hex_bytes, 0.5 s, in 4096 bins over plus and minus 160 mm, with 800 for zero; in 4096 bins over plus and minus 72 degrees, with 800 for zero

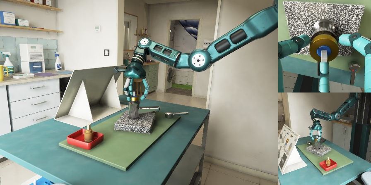R -14 225 889, 0 100 1, 62 -1 79, 57, tips 0 -36 152, 32 18 153, -32 18 153. Camera 371, 1 22 97, 100 -4 0

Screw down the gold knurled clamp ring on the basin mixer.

8027FD8018027FA4ECC6080082F8017BD7DA7FE82C7E1802
